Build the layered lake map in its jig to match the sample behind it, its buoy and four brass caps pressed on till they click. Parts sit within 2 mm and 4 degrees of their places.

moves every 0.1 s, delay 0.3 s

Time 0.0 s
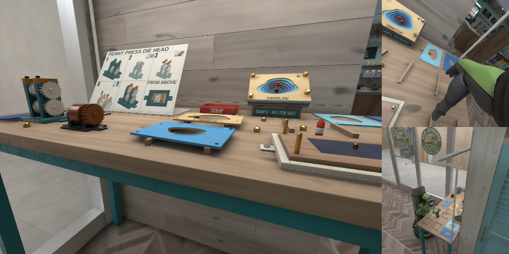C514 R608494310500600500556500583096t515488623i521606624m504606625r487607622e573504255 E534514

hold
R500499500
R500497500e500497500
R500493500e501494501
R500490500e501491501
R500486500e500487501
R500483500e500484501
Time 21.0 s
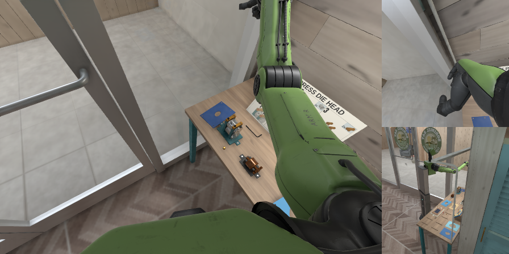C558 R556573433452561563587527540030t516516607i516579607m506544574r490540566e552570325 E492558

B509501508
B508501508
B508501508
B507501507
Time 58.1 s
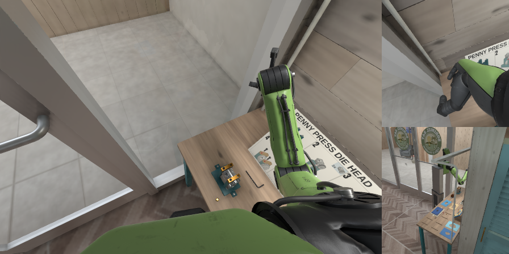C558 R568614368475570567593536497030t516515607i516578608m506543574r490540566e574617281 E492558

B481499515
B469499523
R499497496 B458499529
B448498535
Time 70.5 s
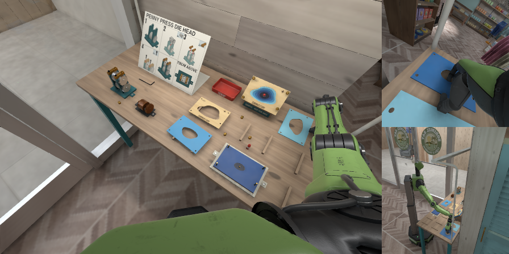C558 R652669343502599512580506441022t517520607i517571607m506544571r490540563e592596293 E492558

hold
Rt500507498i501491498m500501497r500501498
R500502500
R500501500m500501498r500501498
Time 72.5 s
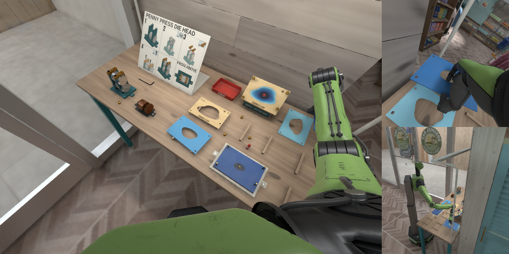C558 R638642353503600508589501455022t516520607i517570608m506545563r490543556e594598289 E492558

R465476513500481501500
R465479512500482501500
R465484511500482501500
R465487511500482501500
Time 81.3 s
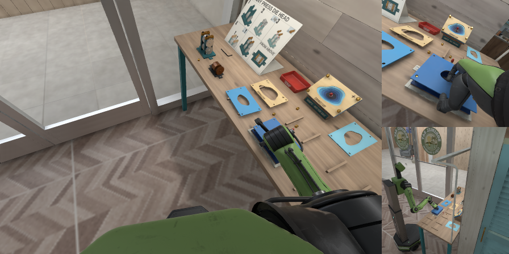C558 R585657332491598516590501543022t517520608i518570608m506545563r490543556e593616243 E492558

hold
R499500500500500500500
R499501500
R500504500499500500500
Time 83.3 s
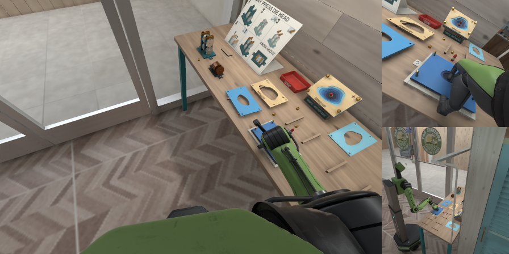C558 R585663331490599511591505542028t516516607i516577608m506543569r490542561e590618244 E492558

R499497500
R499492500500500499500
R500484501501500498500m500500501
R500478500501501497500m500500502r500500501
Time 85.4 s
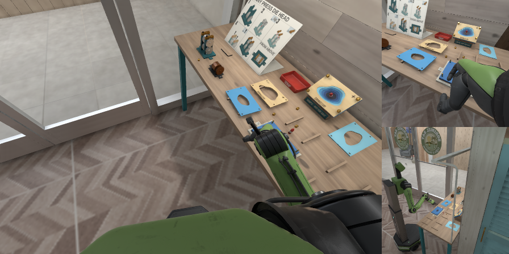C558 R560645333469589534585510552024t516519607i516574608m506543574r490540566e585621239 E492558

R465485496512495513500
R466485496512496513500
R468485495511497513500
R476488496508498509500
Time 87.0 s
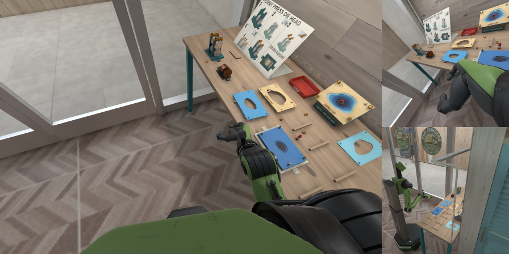C557 R531631331438558553573520565024t516519607i516575607m506543574r490540566e564627222 E492558

B527501555
R500499498501500500500 B521501542
B512501525
R501500498
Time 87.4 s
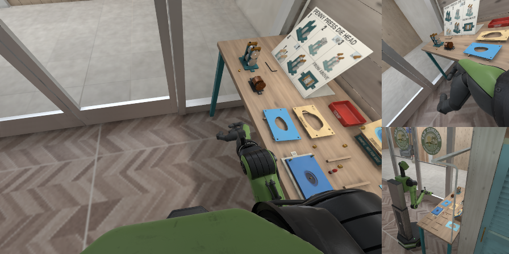C558 R531631330438558552573521565024t516519607i516575607m506543574r490540566e564628220 E492558

hold
hold
hold
R500500502
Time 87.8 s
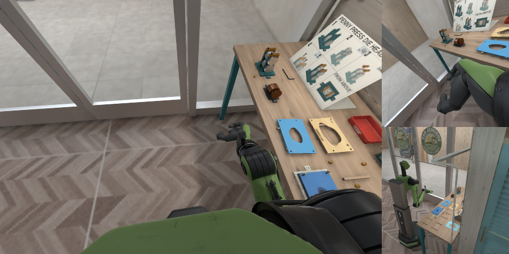C558 R531631330438558552573520565024t516519607i516575607m506543574r490540566e564627223 E492558

hold
hold
hold
R505504503498501499500 B500500500
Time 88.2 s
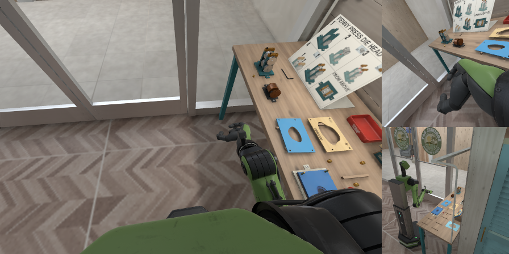C558 R531631331438558553573520565024t516519607i516575607m506543574r490540566e565627223 E492558

R511509508495502497500
R524514513491505494500
R535518516488508491500
R542519516487509489500
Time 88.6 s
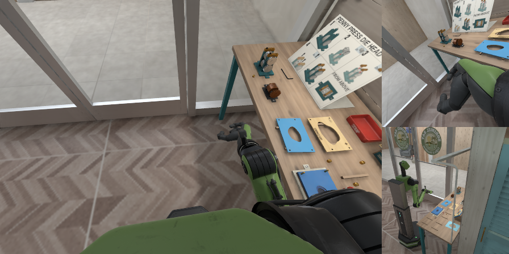C558 R533632332439560552574520564024t516519607i516575607m506543574r490540566e566627224 E492558

R543518515487510489500
R544516513488511489500
R545515512488511489500
R546515511488511489500
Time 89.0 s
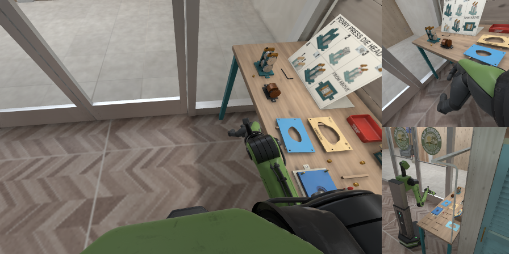C558 R548640337453575547583520552025t516519607i516575607m506543574r490540566e574626235 E492558

R546514510487511490500
R548512508487511490500
R549510507487511490500
R550508506487511491500
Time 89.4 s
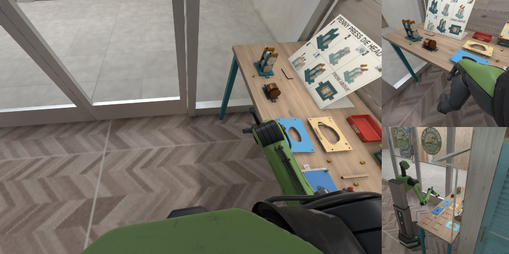C558 R567648342472588538593515535025t516519607i516575607m506543574r490540566e582623246 E492558

R551507505487511491500
R553506503487511492500
R552504500488511493500
R540501498491508495500
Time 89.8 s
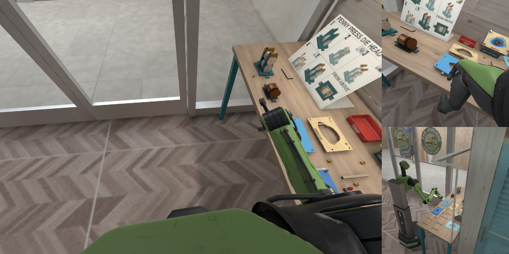C558 R588653345489597523598507517025t516519607i516575607m506543574r490540566e587619257 E492558

R525500498494505497500
R512499498
R504499499499501499500
hold
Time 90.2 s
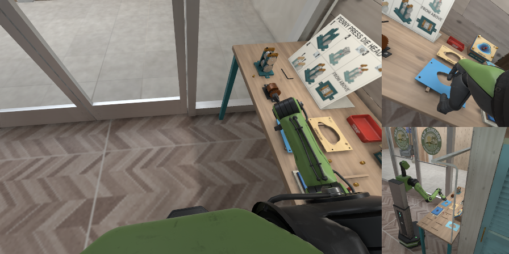C558 R607655345500600508600500503025t516519607i516575607m506543574r490540566e590614265 E492558

hold
R500503499
R500507499
R500513499500500501500
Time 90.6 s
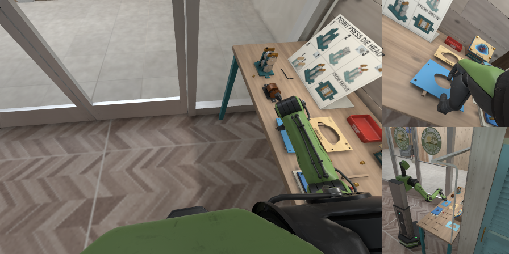C558 R609655344501600506600499501025t516519607i516575607m506543574r490540566e591613267 E492558

R501517499
R501517498501500501500
R501515498501501501500
R501512499
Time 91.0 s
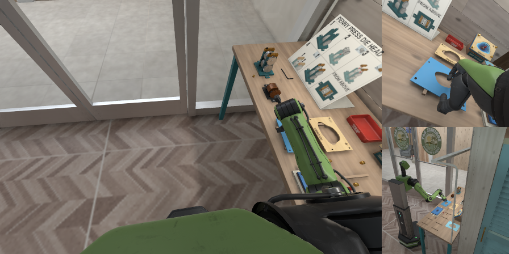C558 R609659344500600506600500502025t516519607i516575607m506543574r490540566e591614266 E492558

R500509500500500501500
R500506500
R500504500
hold
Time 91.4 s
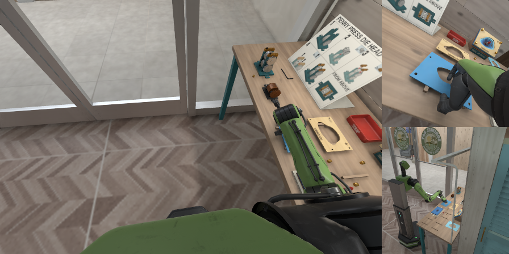C558 R610664343498600507600502501025t516519607i516575607m506543574r490540566e589615265 E492558

hold
Rt500504500i500496500
Ri500495500
Ri501495500
Ri501495500
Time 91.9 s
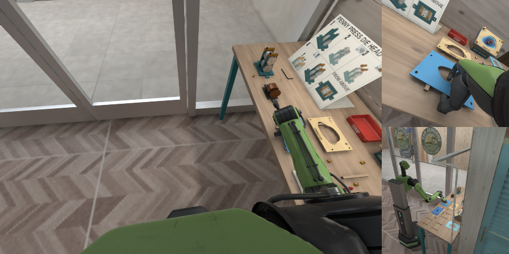C558 R610666343498600507600502501025t516519607i516575607m506543574r490540566e589615265 E492558

Ri501495500
Ri499500500
Rt500502499i500498499r500500499
Rt501506498i501495498m500500497r500500497
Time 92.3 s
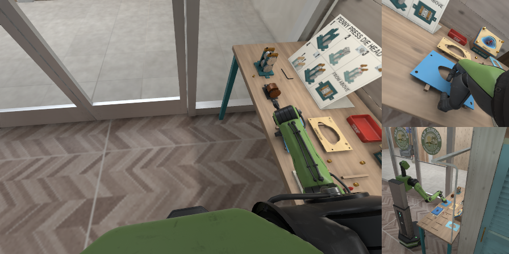C558 R610666343498600507600502501018t516523607i517569608m506543574r490540566e589615265 E492558

Rt501508498i501492497
Rt501507498m500500497r500500497
Rt501509497i501491497m500500497r500500497
Rm500500497
Rm500500497r500500497
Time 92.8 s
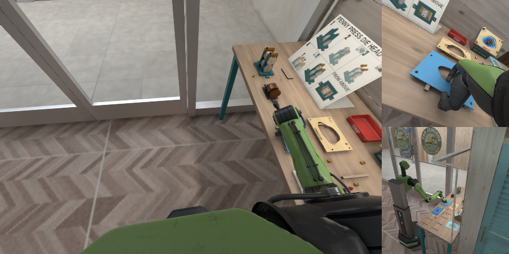C558 R610666343498600507600502501016t517524606i517567607m506543572r490540563e589615265 E492558

Rm500500497r500501497
hold
Rm500500497r500501498
R500500500
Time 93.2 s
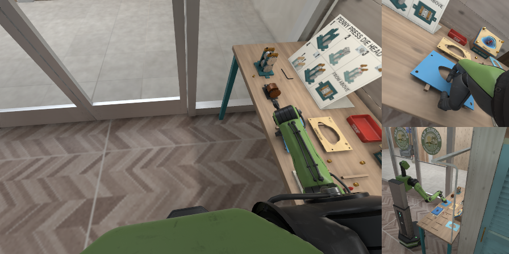C558 R610666343498600507600502501015t517525607i517567607m506543568r490540560e589615265 E492558

R500498500
R500496500m500501498r500501499
R500493500
R499490500500500499500
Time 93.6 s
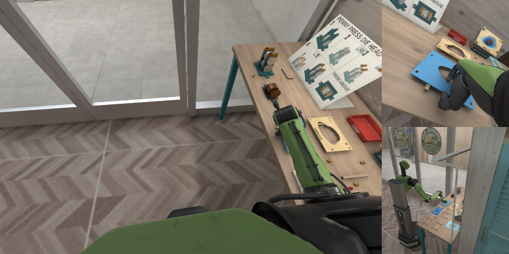C558 R610666343498600507600502501015t517525607i517567607m506543565r490541557e589615265 E492558

R499487500500501499500
R500482500500502498500
R500478500500502498500
R500479499500501498500
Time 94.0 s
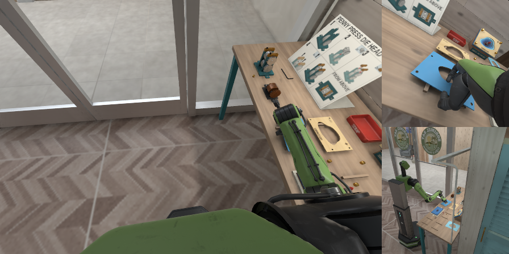C558 R610663343499600507600501501016t517525607i517567608m506544563r490542556e590615265 E492558

R500484498501498497500
R499492497502492497500
R498499495502486496500
R497503493503483496500
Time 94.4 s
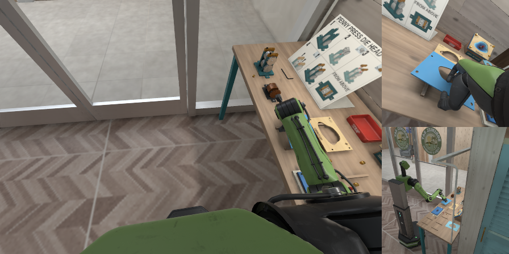C558 R610655343502600507600499499016t517525607i517567608m506544563r490542556e591613266 E492558

R495504493503482496500
R494503493503482496500
R493502493503482497500
R493502493503482497500
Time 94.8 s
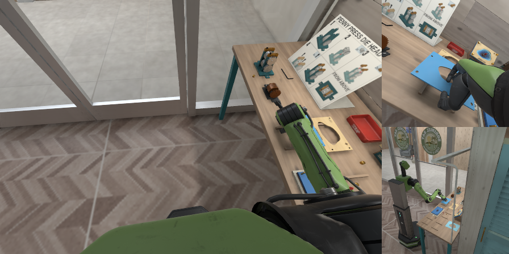C558 R609654341505599511598493516016t517525607i517567608m506544563r490542556e596612258 E492558

R493502493503482497500
R493501493502482497500
R494501493502482497500
R494500494501482497500
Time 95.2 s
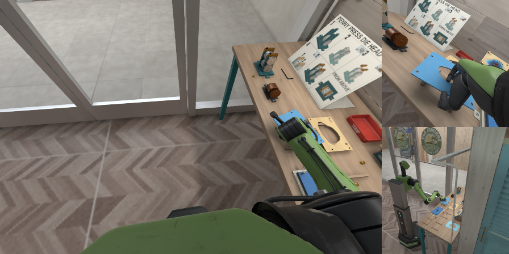C558 R607655339507598517590487541016t517525607i517567608m506544563r490542556e602608248 E492558

R494500494501482498500
R494500495501481498500
R495500496500481498500
R496500497500482499500
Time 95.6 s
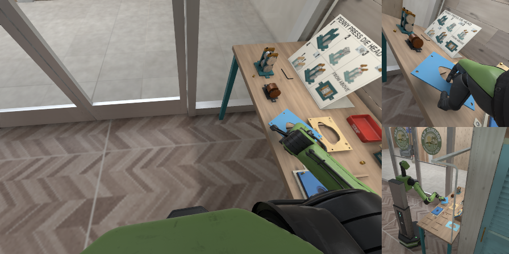C558 R605655336506598521576482563016t517525607i517567608m506544563r490542556e609599241 E492558

R496500497499482499500
R496499498499482499500
R496498499498482500500
R497498500498481500500
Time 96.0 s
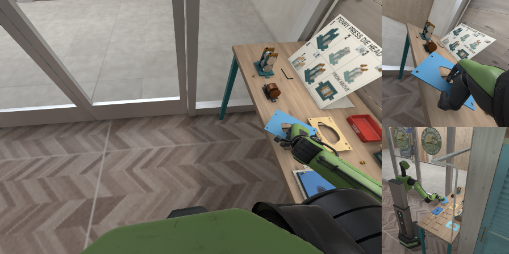C558 R602655335503597523558480579016t517525607i517567608m506544563r490542556e617587240 E492558

R497497502497481500500
R497496503497482500500t499508497i502490496m500501500r500501499
R496495504497482500500
R496494506497482500500
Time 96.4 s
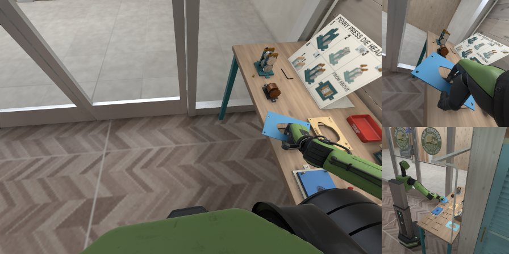C558 R601655334498598520531481593016t517525607i517567608m506544563r490542556e623574244 E492558

R496493506497483500500
R498495504498489500500
hold
hold
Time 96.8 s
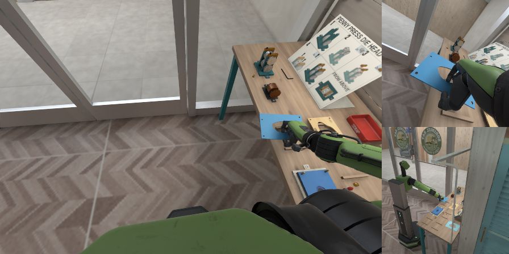C558 R599653335493599515505486599016t516525607i518567608m506545563r490543555e625561253 E492558

hold
R497495503499493500500
R496491507498485499500
R496488510497481499500
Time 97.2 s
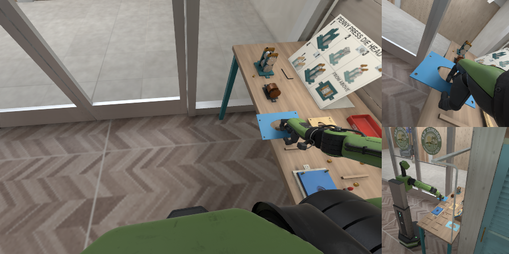C558 R598652336492599512495488599016t516525607i518567608m506545563r490543555e625557257 E492558

R495487509497481499500
R495485509497482499500
R495484509498482499500
R495483508498482499500
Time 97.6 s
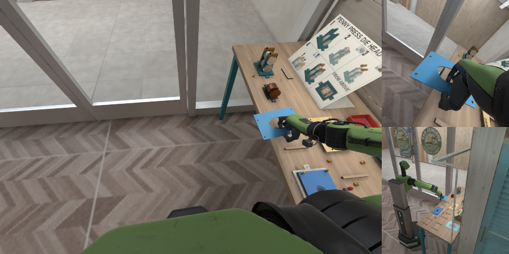C558 R597649339491599508478490597016t516525607i518567608m506545563r490543555e624551264 E492558

R495482508498482500500
R496481508498482500500
R496481507499481499500
R496480506499481499500
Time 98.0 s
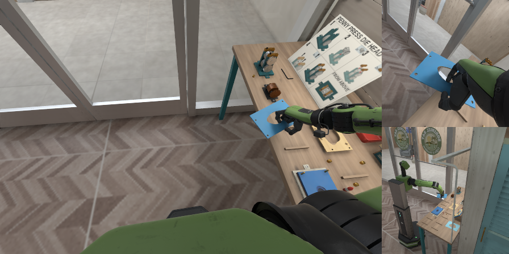C558 R595642342491600502452494588016t516525607i518567608m506545563r490543555e621542273 E492558

R496479505499482499500
R497479504499482499500
R497479503499482499500
R498479503499482499500
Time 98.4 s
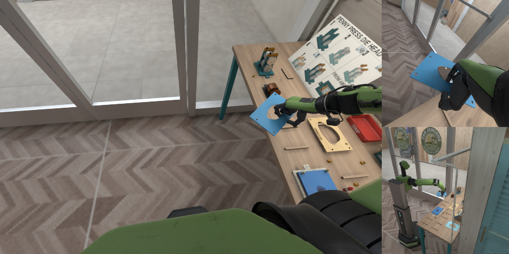C558 R593634345492600497430496571016t516525607i518567608m506545563r490543555e617535281 E492558

R498478502499481499500t502508496i501491496
R498478502499481500500
R499479502499482500500
R500479502499482499500
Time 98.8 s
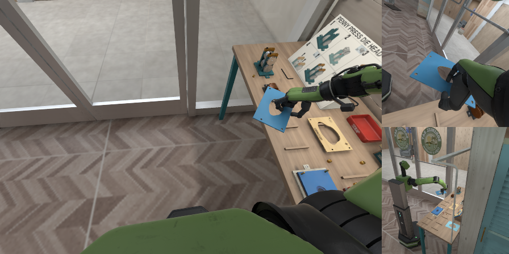C558 R592625347494600494414498550016t516525607i518567608m506545563r490543555e612529288 E492558

R500478502499481499500
R500478502499481500500
R499478503499482500500
R499478503499482500500
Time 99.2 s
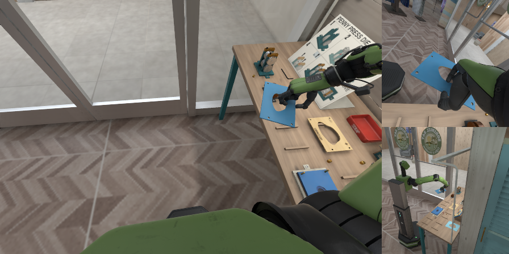C558 R592617347497600492404499528016t517525607i517567608m506545563r490543555e607525294 E492558

R499477504499481500500
R498477505499481500500
R497477506499482500500
R495477506499482500500
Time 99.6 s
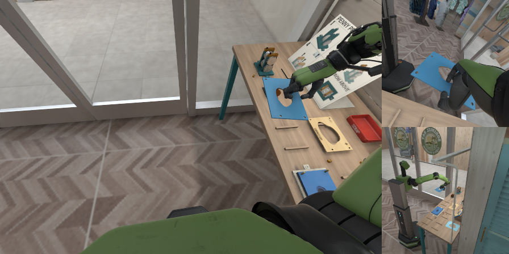C558 R592607349500600491400500498016t517525607i517567608m506545563r490543555e600521300 E492558

R494477506499482501500
R493479506499483501500
R493482505499486501500
R495487504499490501500
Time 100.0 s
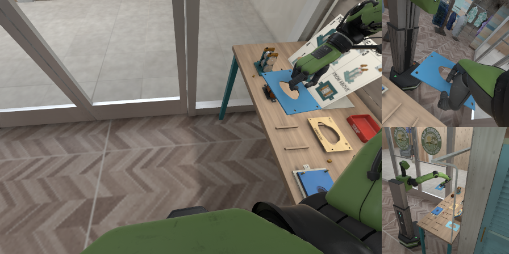C558 R591597351503599490404500471016t517525607i517567608m506545563r490543555e592519306 E492558

R497492502499494501500
R499496500
R499498500500499500500
hold
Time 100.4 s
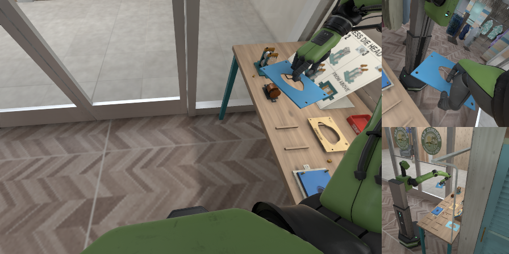C558 R589589353504599490413498451016t517525607i517567608m506545563r490543555e586519310 E492558

hold
B500500499
B497500492
B491500478
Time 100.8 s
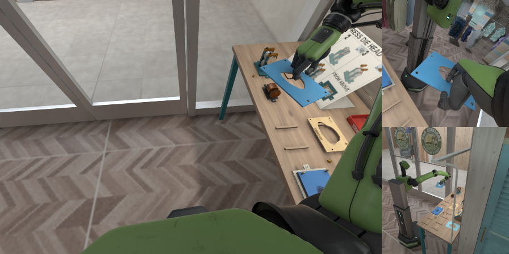C558 R588588354504599490414498449016t517525607i517567608m506545563r490543555e585519311 E492558

R502499498 B485501461
R503498495 B479501447
R503499495 B475501437
R501499497 B473502431
